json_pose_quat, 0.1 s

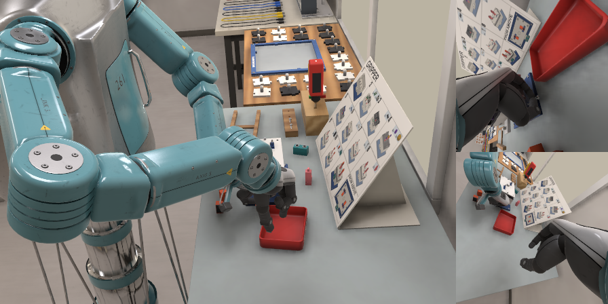R 411 -248 1018, 0 0 -100, 57 82 0, 17, tips 15 24 124, 15 69 125, 7 44 74. L 372 76 819, -12 42 -90, -96 -28 0, 0, tips 18 -37 106, 19 -51 108, 6 -44 68. Base. Camera 389 -984 1599, -6 86 -51, 100 2 -9
{"right": {"position": [0.411, -0.248, 1.018], "rotation": [0.001, 0.300, 0.954, 0.002], "gripper": 0.017, "thumb": [0.015, 0.024, 0.124], "index": [0.015, 0.069, 0.125], "middle": [0.007, 0.044, 0.074]}, "left": {"position": [0.372, 0.076, 0.819], "rotation": [0.137, -0.779, 0.586, 0.179], "gripper": 0.000, "thumb": [0.018, -0.037, 0.106], "index": [0.019, -0.051, 0.108], "middle": [0.006, -0.044, 0.068]}, "base": [0.000, 0.000, 0.000]}

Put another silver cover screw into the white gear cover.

{"right": {"position": [0.411, -0.248, 1.019], "gripper": 0.018}, "left": {"position": [0.372, 0.076, 0.836], "thumb": [0.017, -0.039, 0.106], "index": [0.019, -0.049, 0.107], "middle": [0.006, -0.044, 0.069]}}
